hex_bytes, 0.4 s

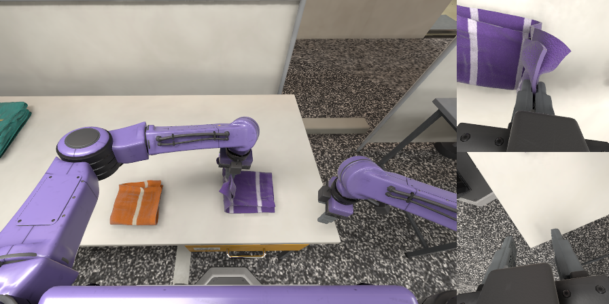R 290 593 206, 0 100 0, 28 0 96, 51. L 6 589 332, -15 99 0, -99 -15 -1, 7. Base. Head 0 54. Camera 1524, 0 81 58, 100 0 0

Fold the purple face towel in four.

7C67E48028008008217457FC83E8087F98087D3F1E8008007BF800800
